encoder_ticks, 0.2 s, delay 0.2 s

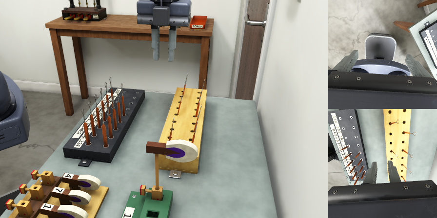R joints 35 15 14 81 -22 78 121, 424 -454 196, 0 1 -100, 65 -76 -1, 24. L joints -42 24 2 83 -15 88 46, 378 -5 286, 0 0 -100, 0 -100 0, 110. Torso joints 468. Camera 23 -953 417, 54 68 -50, 78 -63 0
2441,2222,2202,2969,1795,2932,3426,24,1567,2318,2066,2990,1878,3047,2575,110,468

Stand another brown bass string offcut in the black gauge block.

2469,2383,2170,2780,1784,2934,3349,24,1566,2318,2066,2990,1878,3048,2575,110,468
